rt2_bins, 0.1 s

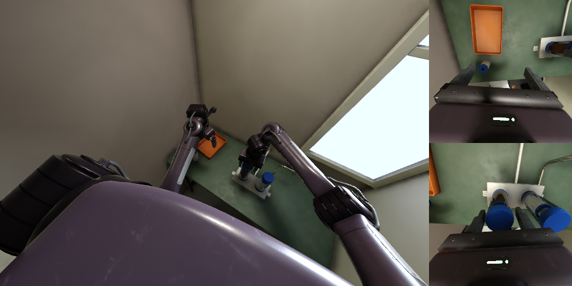R 481 23 167, 0 0 -100, 2 -100 0, 67. L 496 271 246, 15 -5 -99, -30 -95 0, 110. Base. Camera 121 33 849, 51 25 -82, 45 -89 0

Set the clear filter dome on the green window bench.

0 128 128 128 128 128 105 100 128 128 128 128 128 128 0 128 128 128
